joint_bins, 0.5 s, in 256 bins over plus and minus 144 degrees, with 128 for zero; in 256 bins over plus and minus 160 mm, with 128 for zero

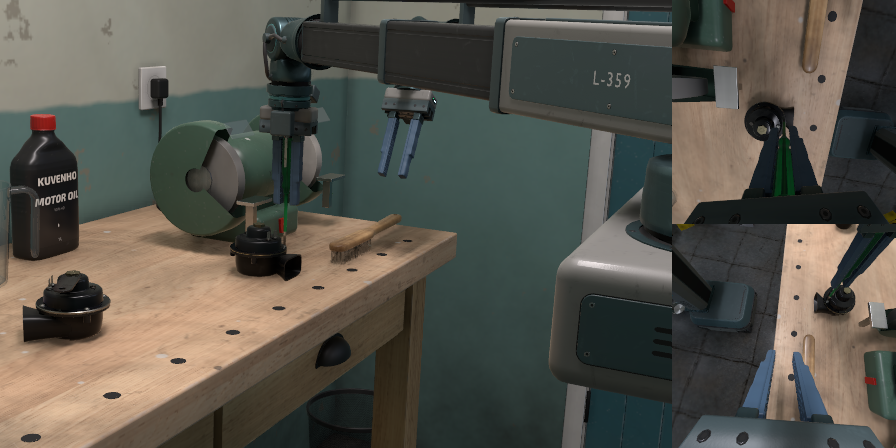R joints 40 165 165 23 -109 54, 605 -524 1036, -1 50 -87, 100 0 -1, 24. L joints -38 218 224 0 -90 139, 711 -355 1005, 1 0 -100, -98 -18 0, 14. Torso joints 754. Camera 13 922 1289, 42 -88 -22, -90 -44 4

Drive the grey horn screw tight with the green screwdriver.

128 128 128 128 128 128 78 128 128 128 128 128 71 16 128
